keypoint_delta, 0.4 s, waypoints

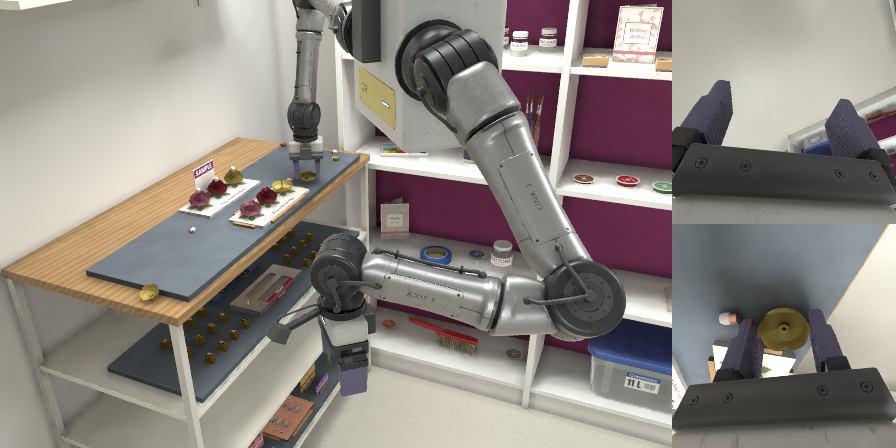R -108 693 1723, 0 100 0, 100 0 1, 47. L -12 630 781, 0 100 0, -27 0 96, 94. Base. Camera 742, -2 45 89, 100 4 0

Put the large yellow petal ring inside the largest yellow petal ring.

R485437484505500500496500500 B500500500
